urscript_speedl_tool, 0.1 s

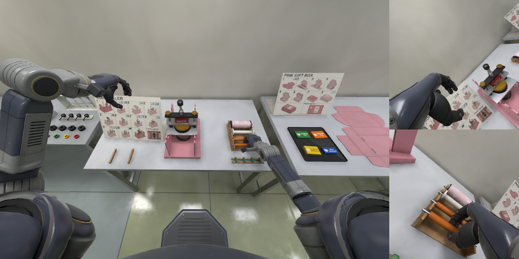R 334 724 438, 0 98 21, 1 -21 98, 12, tips 15 33 124, 24 61 126, 6 61 126, -10 40 61, -21 39 55. L -270 318 393, 7 97 25, -26 26 -93, 44, tips 15 -17 124, 24 -76 125, 6 -76 125, -10 -40 66, -21 -40 59. Base. Head 0 52. Camera 1509, 0 79 61, 100 0 0

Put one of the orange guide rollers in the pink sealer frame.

speedl(in_tool([0.016, 0.033, -0.172, -0.03, 0.00, 0.00]), a=5) # right
rq_move(254) # right
set_thumb([0.000, 0.000, 0.000]) # right
set_index([0.000, 0.000, 0.000]) # right
set_middle([0.000, 0.000, 0.000]) # right
set_ring([0.000, 0.000, 0.000]) # right
set_little([-0.006, -0.004, -0.013]) # right
speedl(in_tool([0.000, 0.000, 0.000, 0.00, 0.00, 0.00]), a=5) # left
rq_move(138) # left
set_thumb([0.000, 0.000, 0.000]) # left
set_index([0.000, 0.000, 0.000]) # left
set_middle([0.000, 0.000, 0.000]) # left
set_ring([0.000, 0.000, 0.000]) # left
set_little([0.000, 0.000, 0.000]) # left
set_base([0.000, 0.000, 0.00])
set_head([0.00, 0.00])
